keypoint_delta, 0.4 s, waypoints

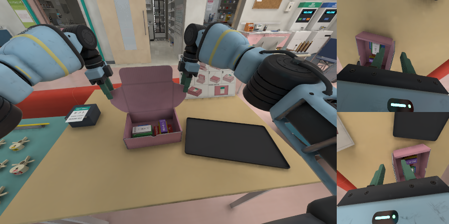R 76 269 490, -14 99 -5, 17 -3 -98, 45. L -256 268 431, 14 99 0, -18 3 98, 44. Base. Head -9 41. Camera 1251, 0 66 75, 100 0 0

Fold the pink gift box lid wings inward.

R500500500501500494499500506 L500500500501499494499500506 B500500500
